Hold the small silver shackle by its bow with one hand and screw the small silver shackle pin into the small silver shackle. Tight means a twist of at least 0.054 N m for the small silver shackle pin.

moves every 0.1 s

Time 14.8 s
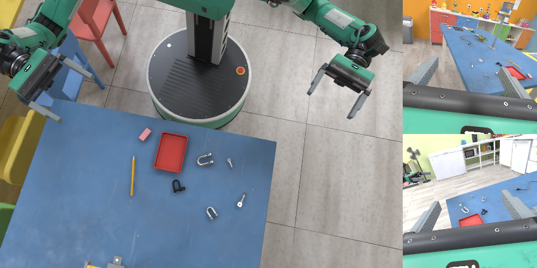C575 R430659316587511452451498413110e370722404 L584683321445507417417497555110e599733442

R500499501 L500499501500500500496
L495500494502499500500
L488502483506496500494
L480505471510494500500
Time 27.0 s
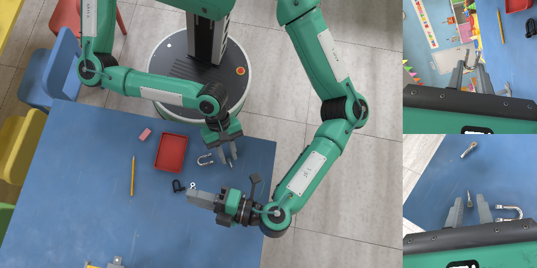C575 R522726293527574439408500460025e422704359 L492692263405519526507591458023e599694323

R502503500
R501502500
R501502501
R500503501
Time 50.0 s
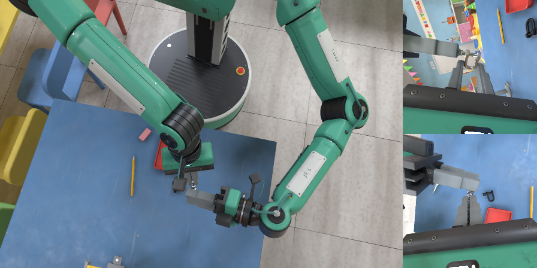C575 R494690272509592461401505490002e424613356 L492692263405519526507591458023e599694323

R499499501501518493500
R499499501503529488500
R499499501504537484500e509494502
R499499501503526489500
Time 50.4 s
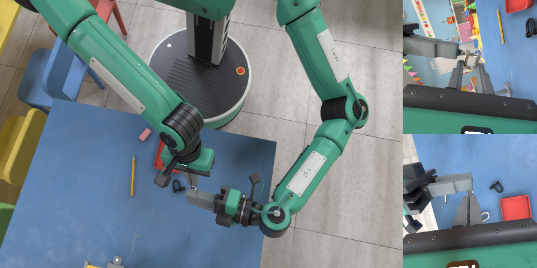C575 R494690272509591461408522531002e426610358 L492692263405519526507591458023e599694323

R499499501501510496500
hold
hold
R498499501499498501514
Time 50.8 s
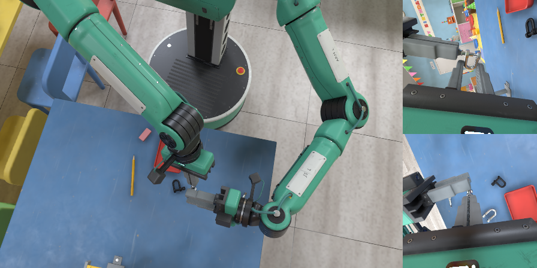C575 R494690272509592461412526539002e427610358 L492692263405519526507591458023e599694323

R499499501499494503500
R499499502498481509500
R500499502497468514500
R499499501495458518500
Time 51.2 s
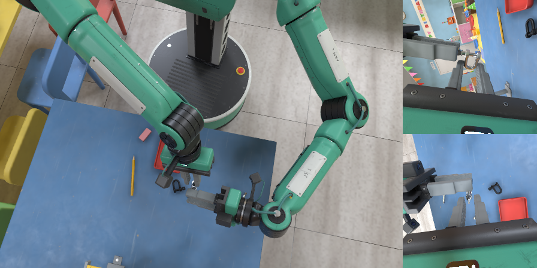C575 R494690272508592461402515513016e426611357 L492692263405519526506591458023e599694323

R499499501495453520500
R499498502495452521500
R499499502495452521500
R500499502495452521500
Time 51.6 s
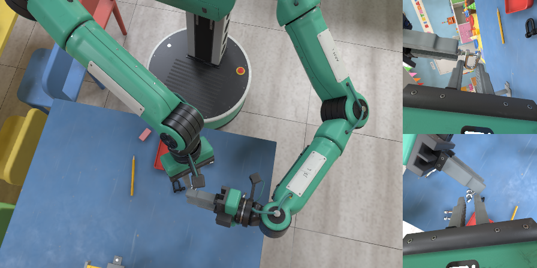C575 R494690272508592461418484445016e422616355 L492692263405519526507591458023e599694323

R499499501495452521500
R500499501495452521500e499508497
R499499501495452521500
R500499502495451521500
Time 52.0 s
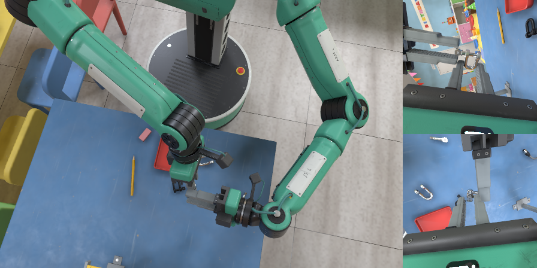C575 R494690272507592461483462409016e421618354 L492692263405519526507591458023e599694323

R499499501495452521500
R499499501495452521500
R499498501495452521500e499506498
R499499501495454520500
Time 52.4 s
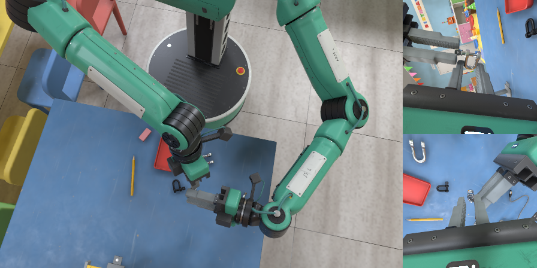C575 R494690272507591460559464428016e420621354 L492692263405519526507591458023e599694323

R499499501496458518484
R500499502498473512500
R500499502499492503500
R500499502501517492500
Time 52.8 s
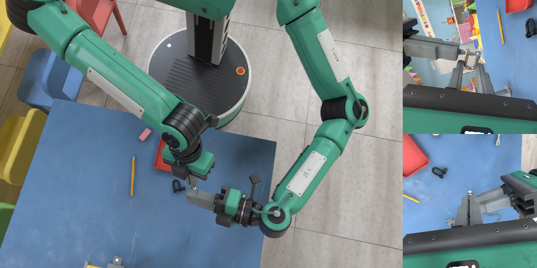C575 R494690272507591460588475459002e419622353 L492692263405519526506591458023e599694323

R499499502504537484500e505497501
R499499502505546480500
R500499502505547479500
R500499501504548479500
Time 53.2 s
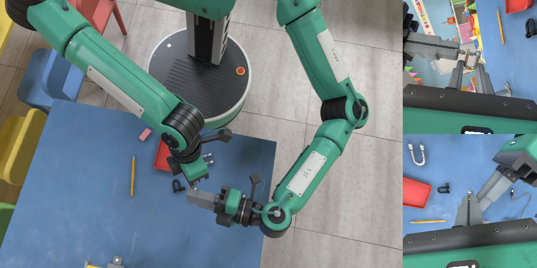C575 R494690272508591460537461416002e420620354 L492692264405519526506591458023e599695323

R500499501505548480500
R499499502505547480500
R499499502505547479500
R499499502505547479500e506494502
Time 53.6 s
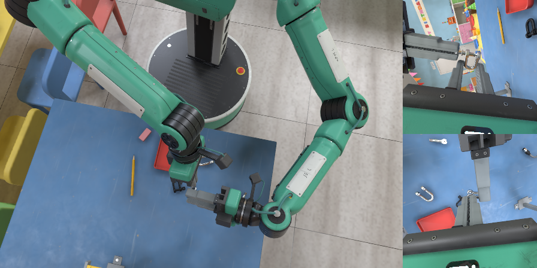C575 R494690272508592461461466414002e421618355 L492692263405519526506591458023e599695323

R499499502505548480500
R500499502505548480500
R500499501505547480500
R499499501505547480500
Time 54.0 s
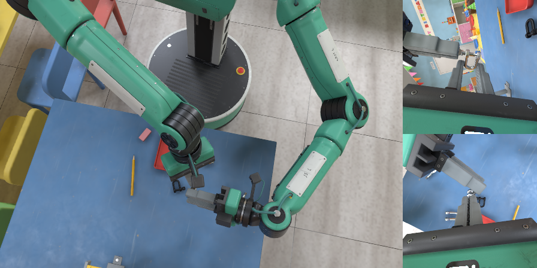C575 R494690272508592461408492463002e424614356 L492692263405519526507591458023e599695323

R499499501505547479500
R499499502505548479500
R499499502505544481500
R500499501503527488500
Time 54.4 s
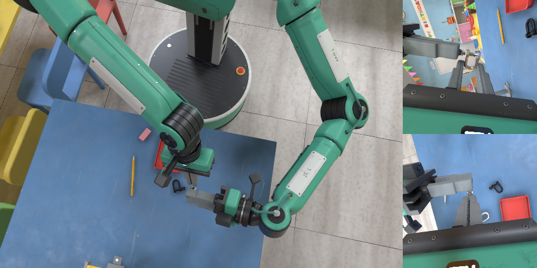C575 R494690272509591460407522531002e426611357 L492692263405519526507591458023e599694323

R499499501501510496500
hold
hold
R499499501499498501514
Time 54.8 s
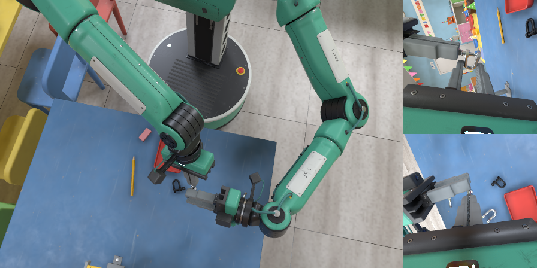C575 R494690272508591461411525539002e426611357 L492692263405519526507591458023e599694323

R499499501499494502500
R500499502498482508500
R500499502497468514500
R499498502496459518500e497509496
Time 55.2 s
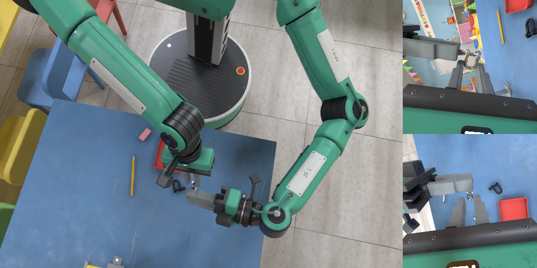C575 R494690272508592461402514513016e425613357 L492692263405519526506591458023e599694323

R498498501495454520500
R499498501495452521500
R499499502495452521500
R500499502495452521500
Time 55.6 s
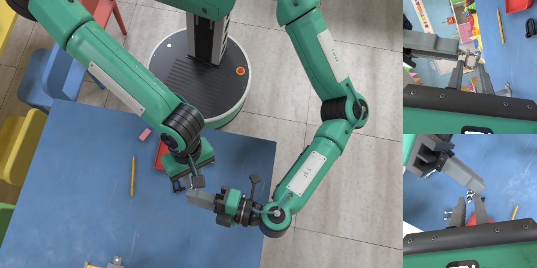C575 R494690272508592461418484446016e423616355 L492692263405519526507591458023e599695323

R500499501495451521500
R500499501495452521500e498508497
R499499501495454520500
R500499502496465515500
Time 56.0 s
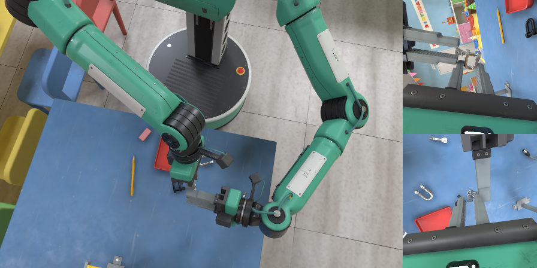C575 R494690272507592460482462409016e421618354 L492692263405519526507591458023e599694323

R499499502498477509500
R499499502499483507500
R499499501498485507500
R500499501498484507500
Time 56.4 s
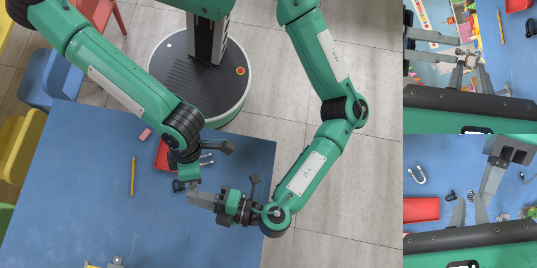C575 R494690272507592460515460410016e420620354 L492692263405519526507591458023e599694323

R500498501498482508500
R499498501497471513500
R499499502496459518500e500504499
R499500502495455519500
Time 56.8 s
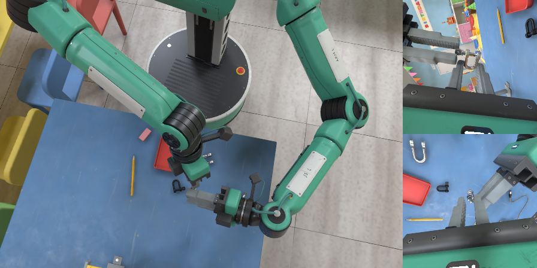C575 R494690272507591460559464428016e420621354 L492692263405519526507591458023e599694323

R499499501495459518484
R499499501497473512500
R500499502500492504500
R500499502502517493500
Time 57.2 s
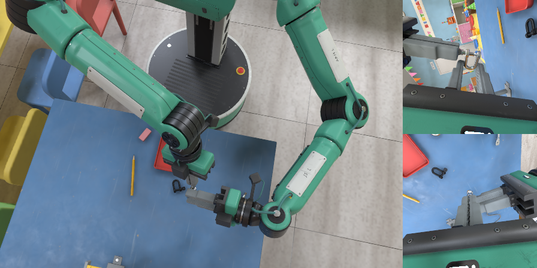C575 R494690272507591460587475458002e419622353 L492692263405519526507591458023e599694323

R500499502504537483500
R499499502504546479500
R499499502505547479500e505496501
R500499502505547479500
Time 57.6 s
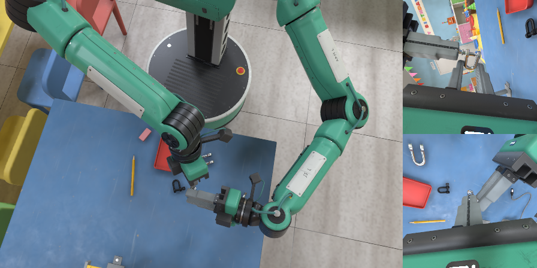C575 R494690272507591460537461416002e420620354 L492692264405519526506591458023e599695323

R500499502505548480500
R500499501505547480500
R499499501505547479500
R499499502504548479500
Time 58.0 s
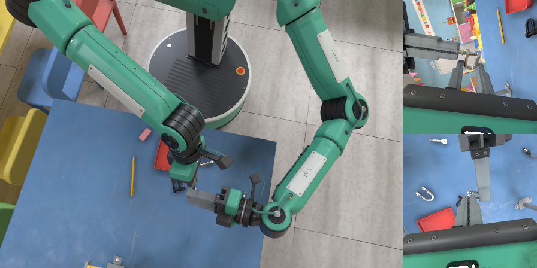C575 R494690272508592461462467414002e421618355 L492692263405519526506591458023e599695323

R499499502504548479500
R500499502505547480500e508494501
R500499502505547480500
R500499502505548479500
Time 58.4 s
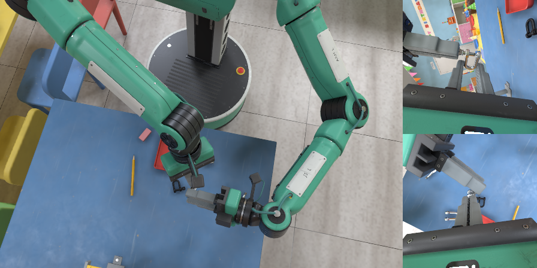C575 R494690272508591460408492462002e423614356 L492692263405519526506591458023e599694323

R500499501505548479500
R500499501505547479500
R500499502505544481500
R499499502503527488500
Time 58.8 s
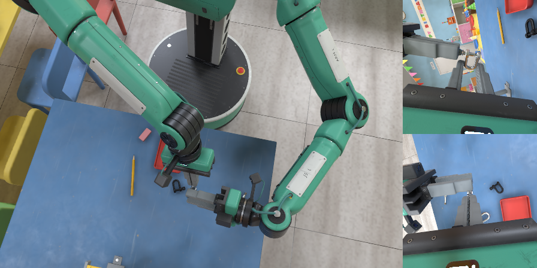C575 R494690272508591460408522531002e426611357 L492692263405519526506591458023e599694323

hold
hold
hold
R500499502500499501514
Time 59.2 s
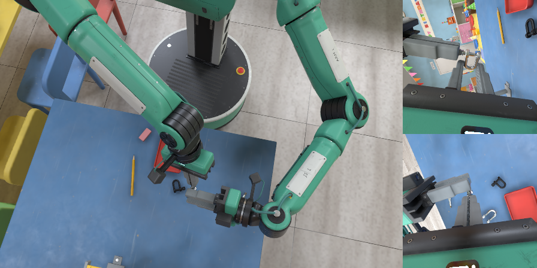C575 R494690272509591460411525538002e426611357 L492692263405519526507591458023e599694323

R500499502500495502500
R500499502498481508500
R499499502497468514500
R499498502496459518500e497509496
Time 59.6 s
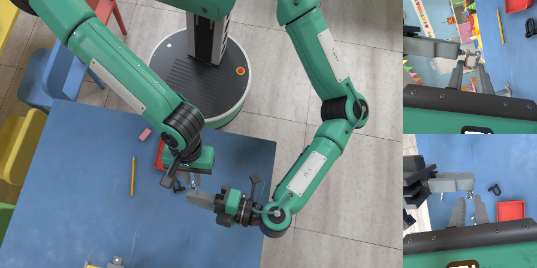C575 R494690272508592461401511505016e425613357 L492692263405519526507591458023e599694323

R498498501495454520500
R499499501495452521500
R499499501495452521500
R499498501495452521500
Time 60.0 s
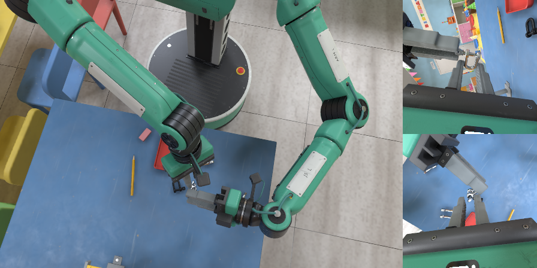C575 R494690272508592461423480439016e422616355 L492692263405519526507591458023e599694323

R500498501495454520500
R500498501496464515500
R499499501498477510500
R499499501498483507500
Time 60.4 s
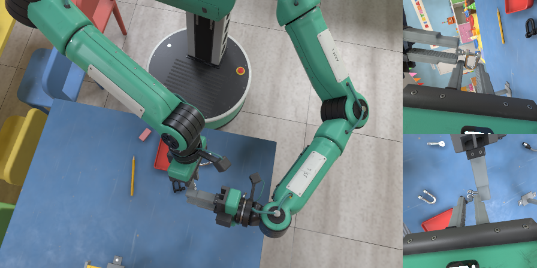C575 R494690272507592461466465413016e421619354 L492692263405519526507591458023e599694323

R500499501498484507500e502503499
R499499502498484507500
R499499502498482508500
R499499501497471512500
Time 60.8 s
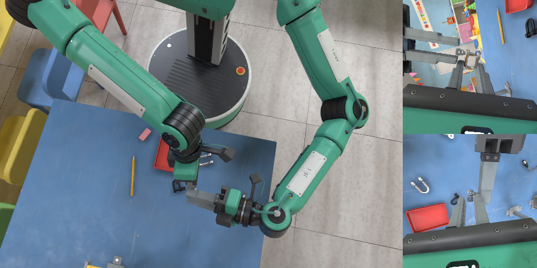C575 R494690272507592460497461408016e421619354 L492692263405519526507591458023e599694323

R499499501496459518500
R499499501495454521500
R500498501495453521500
R499499501495454520500e500505498
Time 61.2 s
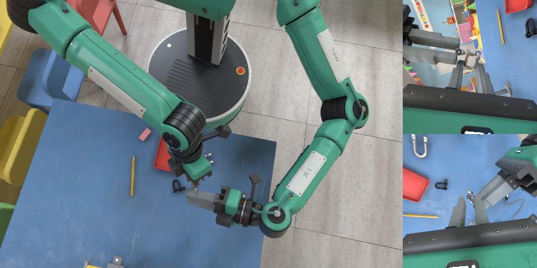C575 R494690272507591460566466433016e420622353 L492692263405519526507591458023e599694323

R499500501496458518484
R500499502497473512500
R500499502499492503500
R500498502502517492500
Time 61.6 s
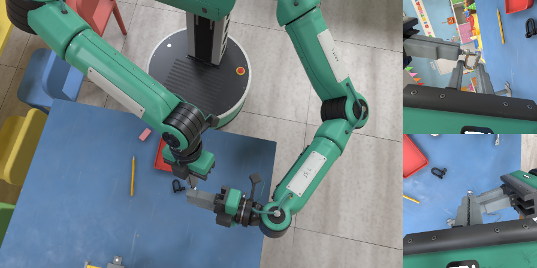C575 R494690272507591460586473456002e419622353 L492692264405519526506591458023e599694323

R499499502504537484500
R500499502505546480500
R500499502505547479500e505497501
R500499502505547479500
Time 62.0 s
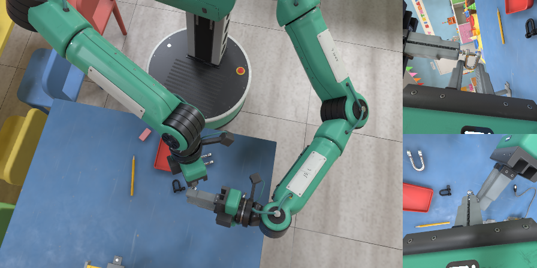C575 R494690272507592460528460413002e420621354 L492692263405519526506591458023e599695323

R500499502505547479500
R499498502505547480500
R499499502505548480500
R500499502505548479500
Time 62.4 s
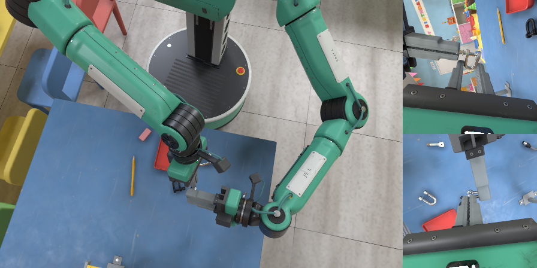C575 R494690272508592461452469418002e421619354 L492692263405519526506591458023e599695323

R500499501504547479500e506495501
R500499501505547480500
R499499502505547480500
R499499502505548479500
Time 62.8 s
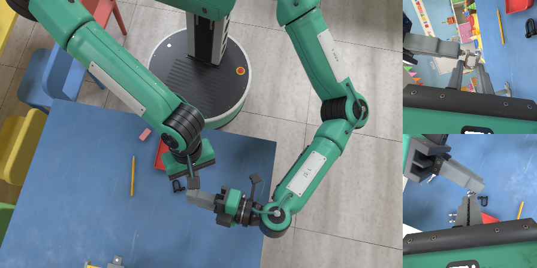C575 R494690272508591460404496471002e423615356 L492692263405519526507591458023e599695323

R499499502505548479500
R500499501505547479500 L500498501499500500500
R500499501505544481500e509493503
R499499502503528488500
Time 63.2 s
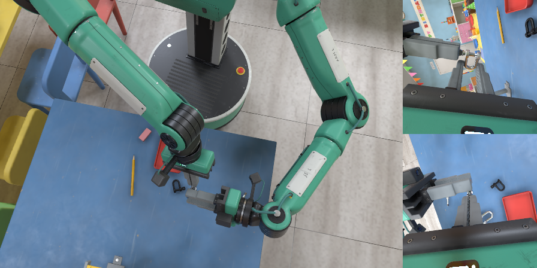C575 R494690272509591460410524536002e426612357 L492692263405519526507590458023e599694323

R499499502
hold
R499499501500500500500
R499499501500500500514
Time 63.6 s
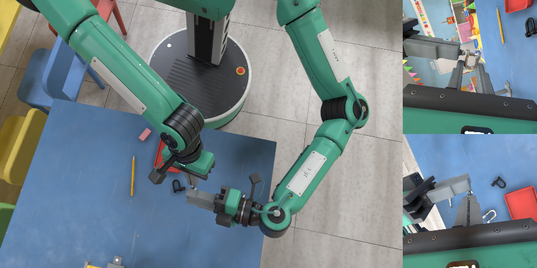C575 R494690272508591460411525539002e426611357 L492692263405519526507590458023e599694323

R500499502500498500500
R500499502499494502500
R499498502498482508500
R499497502497468514500
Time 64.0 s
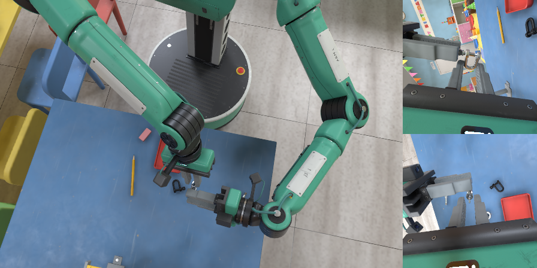C575 R494690272509591461404518520016e426612357 L492692263405519526507590458023e599694323

R499498501496459518500
R499499501495454520500
R499499502494452521500
R499499502494452521500
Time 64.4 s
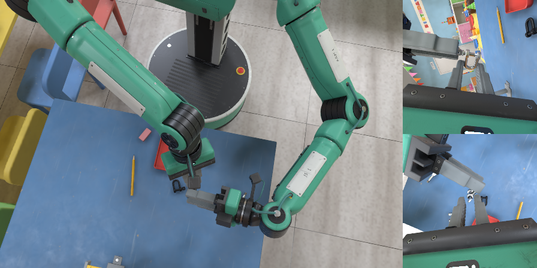C575 R494690272508591460412487453016e423615355 L492692263405519526507590458023e599694323

R499499501495452521500
R500499501496452521500
R499498501495451521500e499507497
R499498501495451521500
